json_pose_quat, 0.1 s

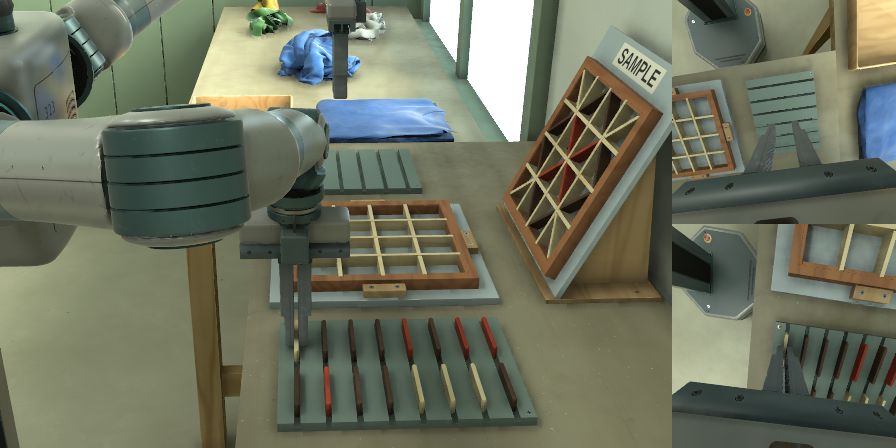R 448 -221 15, 0 0 -100, 100 0 0, 5. L 530 371 156, 0 0 -100, 0 100 0, 30. Camera 455 -1127 602, 4 90 -43, 100 -4 0
{"right": {"position": [0.448, -0.221, 0.015], "rotation": [0.000, -0.708, -0.706, 0.001], "gripper": 0.005}, "left": {"position": [0.530, 0.371, 0.156], "rotation": [0.001, 0.000, 1.000, -0.001], "gripper": 0.030}}

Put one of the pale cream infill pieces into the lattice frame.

{"right": {"position": [0.448, -0.217, 0.038], "rotation": [0.000, -0.705, -0.709, 0.002], "gripper": 0.000}}
